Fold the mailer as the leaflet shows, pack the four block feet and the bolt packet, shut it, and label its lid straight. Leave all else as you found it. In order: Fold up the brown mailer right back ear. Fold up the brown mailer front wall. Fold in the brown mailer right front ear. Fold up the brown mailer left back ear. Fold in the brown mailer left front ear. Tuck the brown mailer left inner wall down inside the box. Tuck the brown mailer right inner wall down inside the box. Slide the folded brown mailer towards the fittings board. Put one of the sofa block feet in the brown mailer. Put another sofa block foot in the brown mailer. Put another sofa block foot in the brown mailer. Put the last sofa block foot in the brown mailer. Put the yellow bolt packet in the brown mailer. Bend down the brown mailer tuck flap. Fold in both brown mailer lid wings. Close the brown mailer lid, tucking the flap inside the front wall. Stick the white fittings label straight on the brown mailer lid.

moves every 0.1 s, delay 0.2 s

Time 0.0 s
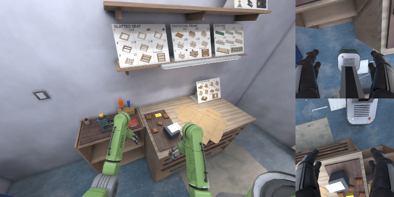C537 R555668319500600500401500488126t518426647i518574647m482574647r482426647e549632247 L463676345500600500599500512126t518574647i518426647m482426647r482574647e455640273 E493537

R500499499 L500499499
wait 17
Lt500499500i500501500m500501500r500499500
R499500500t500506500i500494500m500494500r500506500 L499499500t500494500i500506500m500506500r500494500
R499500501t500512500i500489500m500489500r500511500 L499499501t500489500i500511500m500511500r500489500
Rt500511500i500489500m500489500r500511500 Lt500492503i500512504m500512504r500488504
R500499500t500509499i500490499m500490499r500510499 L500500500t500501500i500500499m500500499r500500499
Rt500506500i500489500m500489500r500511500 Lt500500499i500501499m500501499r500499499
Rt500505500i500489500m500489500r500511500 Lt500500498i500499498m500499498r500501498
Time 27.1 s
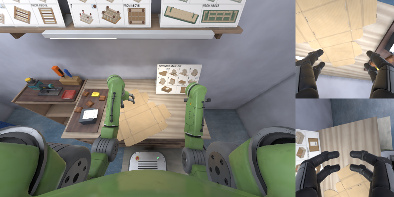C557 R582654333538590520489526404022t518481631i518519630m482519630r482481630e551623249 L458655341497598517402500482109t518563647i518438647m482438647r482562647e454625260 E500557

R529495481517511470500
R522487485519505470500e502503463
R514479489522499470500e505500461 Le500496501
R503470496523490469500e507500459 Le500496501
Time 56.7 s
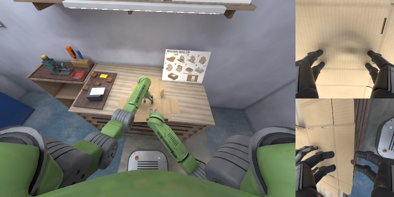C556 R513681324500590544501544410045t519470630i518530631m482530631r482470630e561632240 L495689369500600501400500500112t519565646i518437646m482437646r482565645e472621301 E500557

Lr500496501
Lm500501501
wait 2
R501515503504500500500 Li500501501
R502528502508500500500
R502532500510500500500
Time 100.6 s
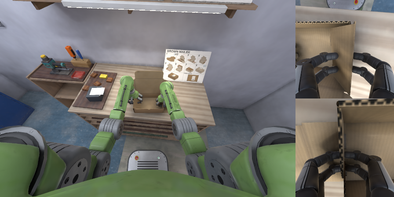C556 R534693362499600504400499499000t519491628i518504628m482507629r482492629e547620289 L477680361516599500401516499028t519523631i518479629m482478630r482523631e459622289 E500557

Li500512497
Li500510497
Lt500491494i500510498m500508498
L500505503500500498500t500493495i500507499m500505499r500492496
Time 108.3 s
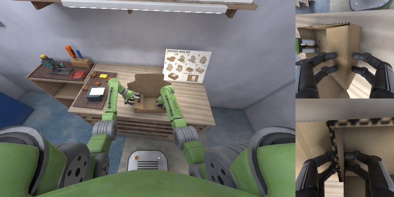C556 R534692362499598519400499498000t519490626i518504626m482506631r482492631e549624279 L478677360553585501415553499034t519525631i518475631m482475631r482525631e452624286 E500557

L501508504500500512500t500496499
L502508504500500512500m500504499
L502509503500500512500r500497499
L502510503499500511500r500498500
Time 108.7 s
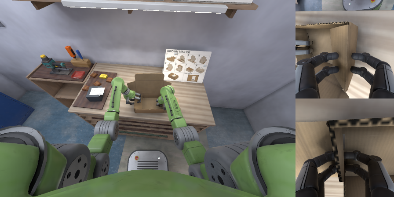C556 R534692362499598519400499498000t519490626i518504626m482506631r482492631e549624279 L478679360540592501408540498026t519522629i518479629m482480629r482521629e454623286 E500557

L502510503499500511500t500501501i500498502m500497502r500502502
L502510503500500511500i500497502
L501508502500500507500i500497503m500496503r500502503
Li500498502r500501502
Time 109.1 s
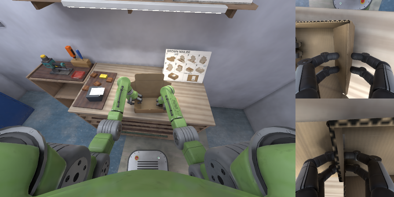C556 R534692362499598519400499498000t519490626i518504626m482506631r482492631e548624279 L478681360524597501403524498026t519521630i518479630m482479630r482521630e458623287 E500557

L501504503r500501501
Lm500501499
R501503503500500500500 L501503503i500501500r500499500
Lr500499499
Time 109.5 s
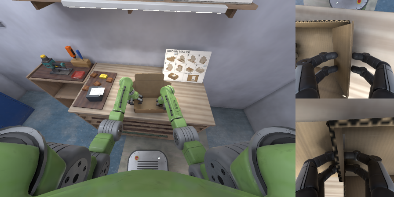C556 R534692362499598519400499498000t519490626i518504626m482506631r482492631e548624279 L477682360520598501402520498030t519522630i518476632m482476632r482523632e459623287 E500557

Rt500506498i500492496r500512493 Lt499500501i500501499m500502499
Li500502499r500499499
Ri500491495 Lm500502499r500499499
L501503502500500501500i500502499
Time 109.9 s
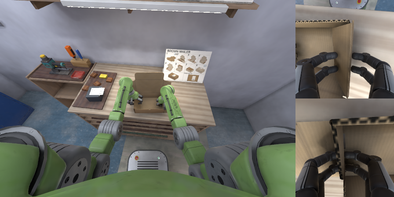C556 R534692362499598518400500498000t519490628i518504628m482506631r482492631e548623278 L477682359520598500402520498030t518522631i518476632m482477631r482523631e459623285 E500557

R500507501 L502506502500500505500m500502499r500498499
R500509501 L502509502500500509500i500503499
R500510501 L502512502499500510500t500499499i500502499
L502514502499500510500t501499499m500501500
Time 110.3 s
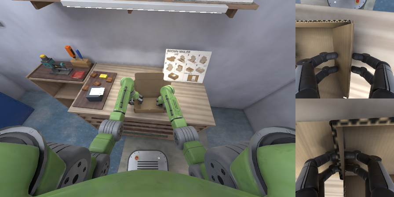C556 R534692362499598519400500498000t519491628i518504628m482506631r482492631e549623278 L478682359515599501401515498029t518523631i518477631m482478630r482522630e459623286 E500557

L502511503500500507500
hold
Rm500490494r500511494
Lm500500501
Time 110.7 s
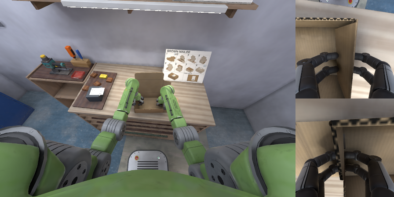C556 R534692362499598519400500498000t519491628i518504628m482506631r482492631e548623279 L477686359503600500400503498027t519522630i518478630m482479630r482522630e462623287 E500557

L501504503
L501507503500500501500i500501501
L500510503500500502500
L500512503499500502500
L501512503499500502500i500501500
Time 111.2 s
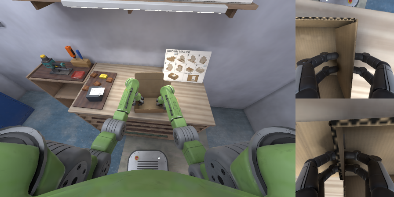C556 R534692362499598519400500498000t519491628i518504628m482506631r482492631e548623279 L477686359503600500400503498027t519522630i518478630m482478631r482522630e462623287 E500557

L501509503500501502500
L500506503
hold
Rt500506497i500491494m500490495r500511495
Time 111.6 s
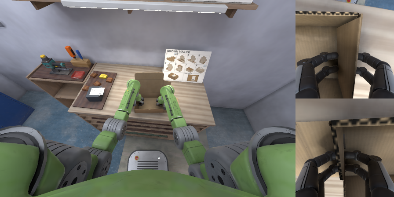C556 R534692362499598519400500498000t519491628i518504628m482506631r482492631e548623279 L477689360500600500400500498028t519522630i518478631m482478631r482522630e463624288 E500557

hold
R501512501
R501513501
Rt500505500i500492498m500489493r500512493 Lr500500501
hold
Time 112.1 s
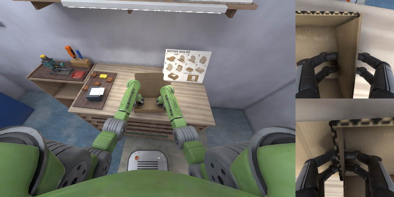C556 R534692363499598519400500498000t519491627i518504627m482506631r482492631e548624279 L477689360500600500400500498028t519522630i518477631m482478631r482522630e463624288 E500557

hold
R500514501 L500505503502500500500t500495501i500501500
R500515501 L500505503505500500500
L499505504506500501500t500498499i500505498m500505498r500494498
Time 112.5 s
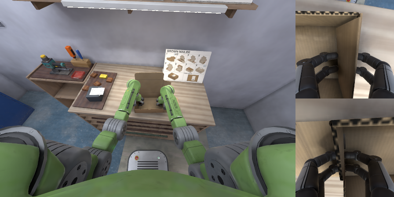C556 R534692363499598519400500498000t519491627i518504627m482506631r482492631e548624279 L477689360500600501400500498028t519522630i518477631m482478631r482522631e463624288 E500557

L500504504506500501500t500492495i500517492m500518491r500484492
R501516500 L499503504509500500500t500486491i500526485m500527484r500476485
L499501504512500500500t500485490i500527482m500527482r500475483
L500499504513500500500t500488494i500522484m500522485r500479487
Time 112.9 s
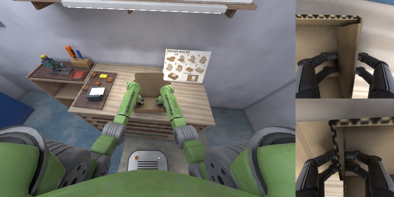C556 R534692363499598519400500498000t519491627i518504627m482506631r482492631e548623280 L476690361499599510400499498021t519517629i518481630m482481630r482517629e462627284 E500557

R500516500 L502499504513500500500t500492498i500516488m500517488r500483492
L502498504514500500500i500514490r500485494
L502498503515500500500i500514491r500485493
L501498503514500499500r500485491
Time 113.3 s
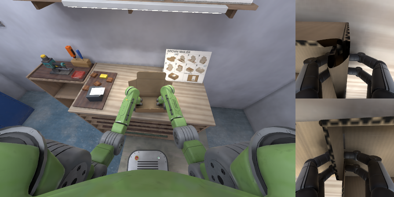C556 R534692363499598519400499498000t519490628i518504627m482506631r482492631e549623280 L475689361499596529400499498005t519511625i518490626m482489627r482511626e461631274 E500557

L499498502515500499500
L498496502519500500500t499493496i500512493r500484488
L497495501522499501500
L498496503517499501500i500513491m500516487
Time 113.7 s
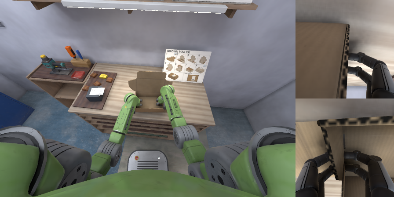C556 R534692363499598519400499499000t519491628i518504627m482506631r482492631e548623280 L475687361499588547400500498004t519511627i518491626m482489628r482510628e458635263 E500557

Lm500518485
R502520500
hold
R502518499 L499502506506499501500
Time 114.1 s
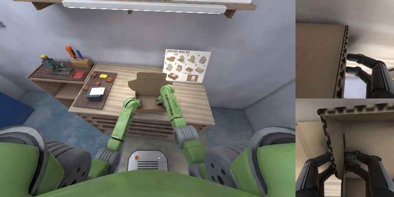C556 R534691364499598520400499499000t519491628i518504627m482506629r482492630e548623281 L474685362500582557400501498005t518510626i518490627m482488629r482509628e456637256 E500557

L500505506497499501500
R501517500 L500509506487499501500t501494497r500486489
L501509506485500501500
R501514499 L501508504487500500500m500518486
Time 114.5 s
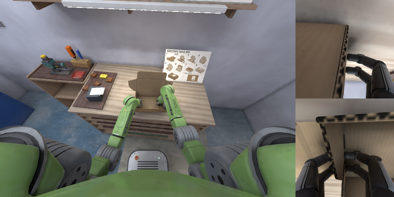C556 R534692363499598519400499499000t519491628i518504627m482507631r482492631e548623280 L475686361499587548400500498005t518510626i518490627m482488628r482509627e457636258 E500557

L501507502487500500500m500517488r500486492
R501515499 L501507502486500500500t500493495i500514489m500516489
L501505503490500500500i500514488m500516490
R501516499 Lt500493494i500514487m500515491
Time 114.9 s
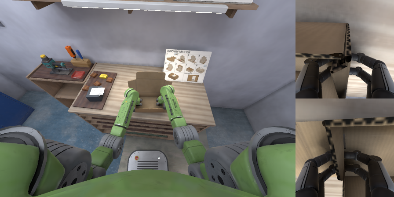C556 R534692363499598519400499499000t519491628i518504627m482506631r482492631e549623279 L475689361499596529400500498004t519511628i518490629m482489626r482511625e460632270 E500557

L502503502m500515492
hold
Lt500494496i500511491m500511494r500488495
L502502502499500500500t500498498i500504497m500504498r500495498
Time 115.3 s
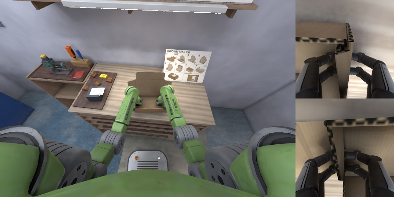C556 R534692363499598519400500499000t519491628i518504627m482506631r482492631e549623280 L475689361499597525400499498005t519511628i518490628m482490625r482512626e461631274 E500557

L503501502t500501500i500499500m500499500r500499500
L503501503500500500500t500501500r500501500
L504501503t500502500i500498500m500498500r500502500
L504501503501501499500t500502499i500498500m500498500r500502500
L503500503502501499500t500506501i500493500m500494501r500505501
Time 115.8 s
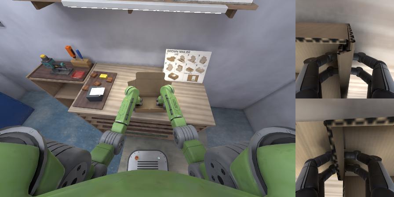C556 R534692363499598519400500499000t519491628i518504627m482506631r482492631e549623280 L475689361499597525400500498008t519513629i518489629m482489626r482513626e461631274 E500557

L502493501505500500500t500508501i500490500m500489503r500509502
L501485500508500501500t499508502i500490501m500491504r500510503
R502516498 L501485500509500501500t499503501i500493501m500495503r500508503
L501488501508500500500m500499502r500501502
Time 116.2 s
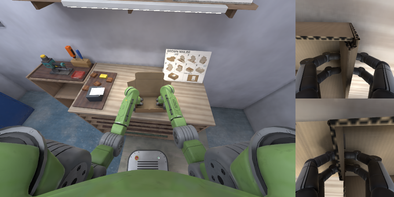C556 R534692363499598519400499499000t519491627i518504627m482506631r482492631e548623280 L476687361500595530400501499022t519519630i518481630m482483627r482519628e460631271 E500557

L501492501505500500500r500497501
R502517498 L501495502504500500500i500501500
L501499502i500502499
Li500503499
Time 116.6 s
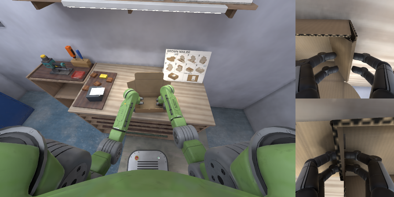C556 R534692363499598519400500499000t519491627i518504627m482506631r482492631e549623280 L476680360500591541400501499033t518523631i518473631m482478630r482524631e459632265 E500557

L501503503i500504499
Li500504500
Li500505500
hold
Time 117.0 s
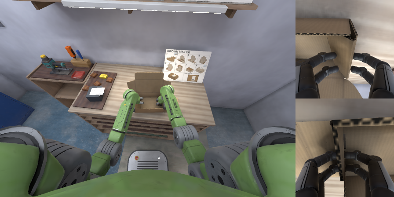C556 R534692363499598519400500499000t519491627i518505627m482506631r482492631e548623280 L476678361500590543400501499032t518522631i518474631m482478630r482522631e459632263 E500557

Li500505499
hold
Li500505499
Li500505498
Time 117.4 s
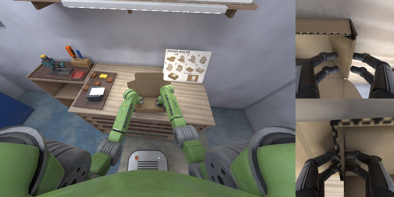C556 R534692363499598519400500499000t519491627i518505627m482506631r482492631e548623280 L476678361500590543400501499030t518522631i518476631m482478630r482522631e459632264 E500557

L501502502507500501500
L502500501516500501500
L502499499521500501500
L502498499522500501500
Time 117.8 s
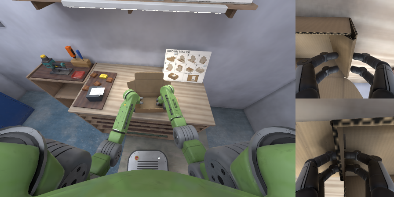C556 R534692363499598519400500499000t519491627i518505627m482506630r482492631e548623280 L476678361500588547400500498028t518522631i518478630m482478630r482522631e458633261 E500557

L502498500523500501500
L502498501523500501500
L502500501517501500500i500501500
L502502501
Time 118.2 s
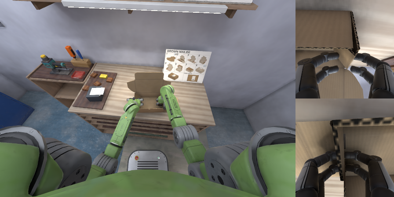C556 R534692364499598519400500499000t519491627i518505627m482506631r482492631e548623280 L476676361498569572400499498026t518522631i518480630m482478630r482522631e454637246 E500557

Li500500501
Li500499501
Li500500501m500501500r500499500
L501503502m500505500r500495500
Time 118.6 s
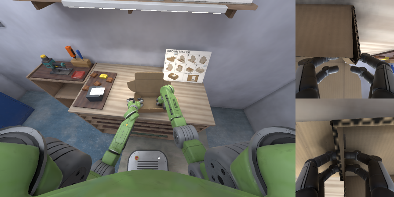C556 R534692364499598519400500499000t519491627i518505627m482506631r482492631e549623280 L476674360499558582400500499027t518523631i518480630m482478630r482522631e452638241 E500557

L499503503
L497503503i500499500m500505500r500495500
L496503502i500500499m500505500r500495500
L496503502i500501499m500505500r500495500
L497504503i500501499m500505500r500495500
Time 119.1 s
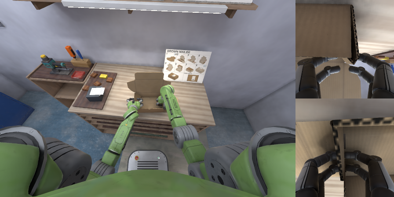C556 R534692364499598519400499499000t519491627i518505627m482506631r482492631e548623280 L476674361499558582400500499028t518522631i518478631m482483630r482517631e452638241 E500557

L498504503i500501499m500505500r500495500
Lm500505500r500495500
L500503502i500501499m500505500r500495500
L500503502m500505500r500495500
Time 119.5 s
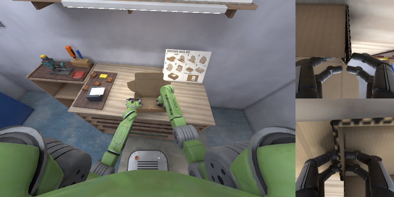C556 R534692364499598519400499499000t519491627i518505627m482506631r482492631e548623280 L474674361499558582400500499032t518522631i518474631m482488630r482512631e452638240 E500557

Li500501499m500505500r500495500
Lt500494498i500507497m500504497r500496497
Lt500490496i500514494m500509493r500491492
Lt500487494i500520491m500514489r500485488
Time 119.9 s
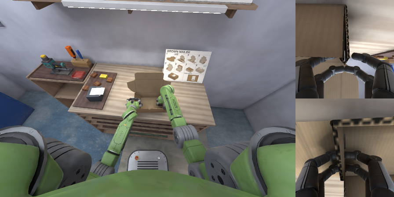C556 R534692364499598519400500499000t519491627i518505627m482506631r482492631e548623280 L474674360499558582400500499034t518522631i518473631m482493631r482507631e452638240 E500557

Lt500492496r500486490
L500504502t500494499i500516494m500514492r500485491
Lt500496500m500516491r500484491
Lt500496500r500483491
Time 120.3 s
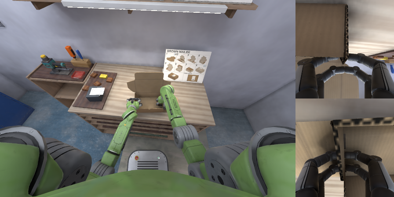C556 R534692364499598519400499499000t519491627i518505627m482506631r482492631e548623280 L474674360499558582400500498012t518510625i518482628m482495628r482505629e452638240 E500557

Lt500496499i500512495m500518490r500482490
Lt500495499r500481489
Lt500495498i500514494m500519489
Lr500480487
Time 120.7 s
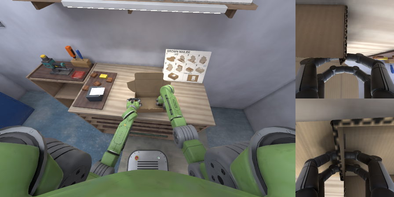C556 R534692364499598519400499499000t519491627i518505627m482506631r482492631e548623280 L474675360499558582400500498008t518508626i518484628m482495630r482505630e452638240 E500557

Lt500495498i500515493m500520488
Lt500494497m500520487
hold
L500506503t500496498i500512494m500518489r500482489
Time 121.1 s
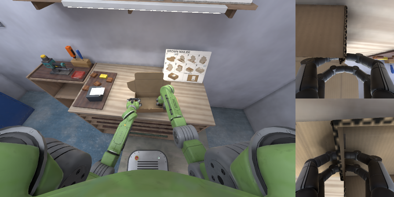C556 R534692364499598519400499499000t519491627i518505627m482506631r482492631e548623280 L474674360499558582400500499007t518507627i518484629m482495631r482505632e452638240 E500557

L500511503t501497499i500510495m500516491r500483490
L500517503t501498499i500509496m500515491r500485491
L499520503i500507498m500514492
L498520502t500499500m500513493r500486492
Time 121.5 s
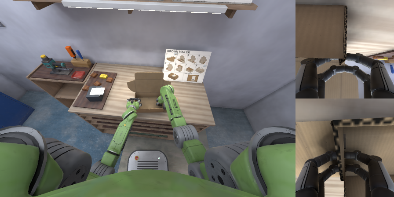C556 R534692364499598519400499499000t519491627i518505627m482506631r482492631e548623281 L474675361499557582400500499007t518507627i518485629m482495632r482505632e452638240 E500557

R501518499 L498523502
L497524501i500504499m500513494r500487493
L497524501
Lm500513495r500488494
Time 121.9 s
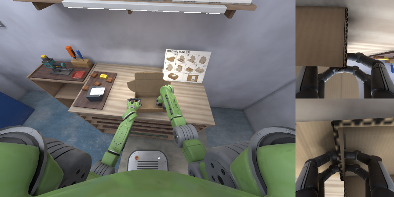C556 R533692365499598519400499499000t519491627i518505627m482506631r482492631e548623282 L474676362499556583400501499005t519508628i518487628m482494631r482505632e452639241 E500557

hold
Li500502500
R502518499498500500500t500503500i500495499m500493496r500507496 Lt500497499i500505498m500515493r500486492
R502516500495500500500t500501500i500499500m500499500r500501500 L498521501t500496498i500507497m500517491r500484490
R502514501492500500500t500499500i500501500m500501500r500499500 L498520501
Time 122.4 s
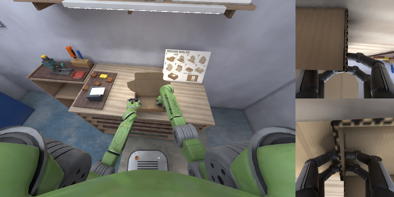C556 R533692365499598519400499499000t519491627i518505627m482506631r482492631e548623283 L473677362500555583400501499005t519509628i518487628m482494631r482504631e452639242 E500557

R501512502491500500500t500498500m500502500r500498500
R501509503491500500500t500497501i500502501m500502500r500498500 L499519501
R501506503491500500500t500497501i500502501m500503501r500497501 L499518501
R502499504492500500500t500491502i500510502m500512501r500489501 L499517501
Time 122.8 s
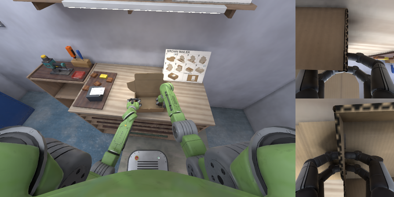C556 R534693364499600509400500499000t519490627i518506626m482508630r482491630e547621288 L474677362500556583400501499005t519509628i518487627m482494630r482504631e452639241 E500557

R504484503t500486502i500516502m500520501r500481501
R506469503t500483503i500520502m500522500r500479500
R507464501t500486504i500517502r500485500
R513469502499500502500t500492502m500508500r500493500
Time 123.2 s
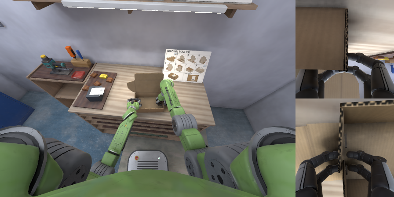C556 R534689363500600500400500499018t519481629i518514629m482517630r482482630e547617292 L474677361499556583400500499005t519509628i518488627m482494630r482504631e452639240 E500557

R527482503499500507500t500498499m500502500
R539496504499500511500
R541509505499500510500i500501500
R538518505499500507500i500501500
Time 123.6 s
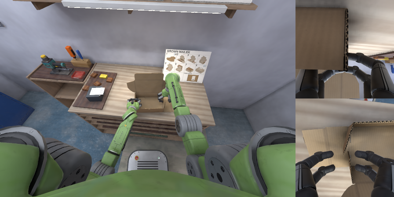C556 R541675363495600500400495499047t519468631i518531630m482532630r482468630e551613290 L474677361499556583400501499005t519509628i518488627m482494630r482504631e452639240 E500557

R535524504499500505500
R533527504499500503500
R530527504500500503500
R525523504
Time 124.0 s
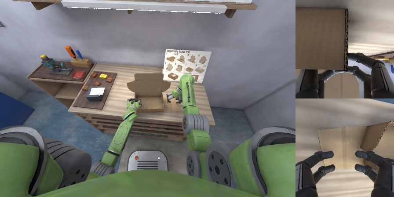C556 R557680363482598499402482499047t519468630i518532630m482532630r482468630e559614292 L473677361499556583400500499005t519509628i518488627m482494630r482504631e451639240 E500557

R517517504500500501500
R509511504
hold
hold
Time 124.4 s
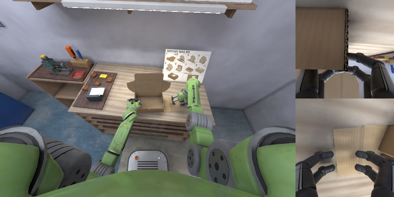C556 R568688363479598498402479499047t519468630i518532630m482532630r482468630e564616295 L473677361499556583400500499005t519509628i518488627m482494630r482504631e451639240 E500557

hold
hold
R501505503 L499517500
R500505501 L498517499 B502498501
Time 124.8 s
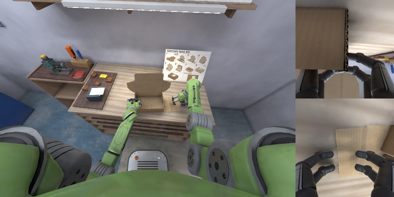C556 R568689363479598499402479499047t519468630i518532630m482532630r482468630e565616295 L473677361499556583400500499005t519509628i518488627m482494630r482504631e451639240 E500557

R499504498500501500500 L497517497 B504495503
R499505496 L496517495498501501500 B506492505
R499505494 L496517494 B508491506
R499505492499501501500 L496517493497501502500 B508491506
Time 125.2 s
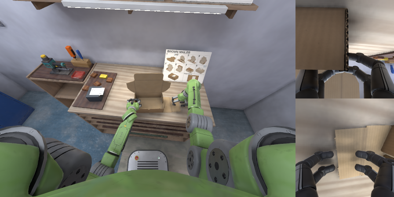C556 R568689361479598499402479500047t519468630i518532630m482532630r482468630e565617292 L474677360500556583400501499005t519509628i518487627m482494630r482504631e452638239 E500557

R499504493499502500500 L496517494 B507491505
R498504494 L496517496498501501500 B505492503
R498504497 L497517498 B503495502
R498503500 L498517500
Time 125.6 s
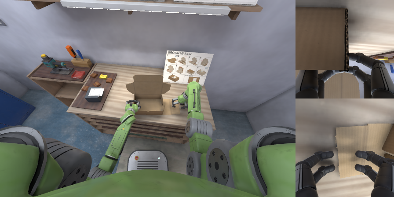C556 R567689355479598499402479501047t519468630i518532630m482532630r482468630e563618286 L472677356501556583400500501005t519509628i518488627m482494630r482504631e450638233 E500557

R499503502 L498517501497500501500
hold
hold
hold
